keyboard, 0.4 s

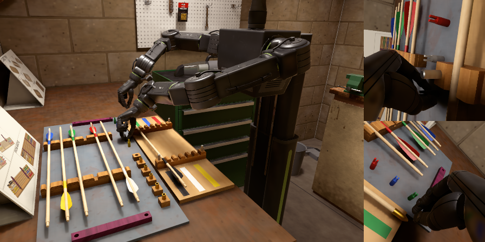R -243 363 1114, 1 100 0, -90 1 -44, 0, tips 13 35 104, 20 42 105, 5 42 105, -9 35 51, -18 34 46. L -210 419 904, -4 87 -50, 100 0 -7, 1, tips 13 -29 104, 14 -49 105, 5 -37 62, -8 -34 55, -18 -33 49. Base. Camera 445, 0 36 93, 100 -1 0

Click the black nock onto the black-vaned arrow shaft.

R> d13 r2 s28 L> d6 r32 s8 i3 j1 x1 index -1 1 0 middle 0 0 -2 ring 0 0 -1 little 0 0 -1
